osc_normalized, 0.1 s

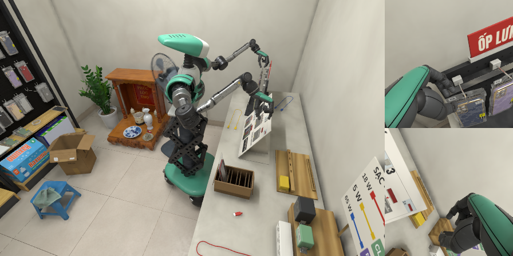R 496 -352 1217, 10 -45 -89, 98 20 1, 19, tips 15 23 124, 15 71 126, 6 43 74, -10 40 66, -21 39 59. L 543 551 1124, 8 -36 -93, -98 13 -13, 15, tips 15 -32 125, 24 -62 126, 7 -62 125, -10 -40 64, -21 -38 58. Base. Camera 348 -1223 1828, -20 75 -63, 97 22 -5

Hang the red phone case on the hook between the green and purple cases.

[0.000, 0.000, 0.000, 0.000, 0.000, 0.000, 0.59, 0.000, 0.000, 0.000, 0.000, 0.000, 0.000, 0.000, 0.000, 0.000, 0.000, 0.000, 0.000, 0.000, 0.000, 0.000, -0.072, -0.004, 0.065, -0.001, 0.000, 0.007, 0.68, 0.000, 0.000, 0.000, 0.000, 0.000, 0.000, 0.000, 0.000, 0.000, 0.000, 0.000, 0.007, 0.000, 0.000, 0.000, 0.000, 0.000, 0.000]
